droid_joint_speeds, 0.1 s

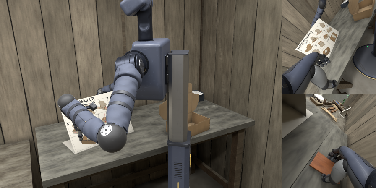R joints 32 43 -43 56 91 -44 -58, 573 -369 814, 1 0 -100, 76 65 1, 50, tips 15 9 124, 21 75 125, 4 75 125, -13 75 122, -27 90 109. L joints -11 59 -1 133 -97 73 137, 315 231 1013, 0 0 -100, -19 98 0, 60, tips 15 -9 125, 21 -84 126, 4 -84 125, -12 -85 122, -27 -84 111. Torso joints 829. Base. Camera -215 1172 1522, 24 -93 -30, -97 -23 -4

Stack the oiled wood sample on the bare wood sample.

[-0.02, 0.18, -0.01, 0.33, -0.09, -0.04, 0.29, 0.63, 0.000, 0.000, 0.000, 0.000, 0.000, 0.000, 0.000, 0.000, 0.000, 0.000, 0.000, 0.000, 0.000, 0.000, 0.000, -0.06, 0.01, 0.05, 0.02, 0.01, -0.02, -0.01, 0.38, 0.000, 0.000, 0.000, 0.000, 0.000, 0.000, 0.000, 0.000, 0.000, 0.000, 0.000, 0.000, 0.000, 0.000, 0.000, 0.000, 0.000, 0.000, 0.00]
